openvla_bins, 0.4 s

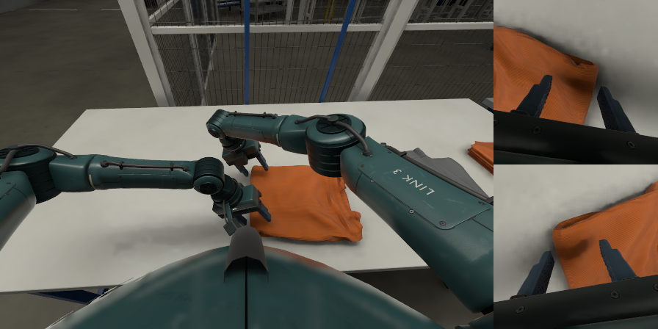R 30 17 646, 48 60 64, 88 -28 -39, 64. L 23 150 524, 48 61 63, -87 29 39, 64. Base. Head 0 48. Camera 1339, 0 -67 -74

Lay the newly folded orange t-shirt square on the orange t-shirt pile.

129 134 135 128 130 126 149 129 134 135 128 131 126 149 128 128 128 128 128
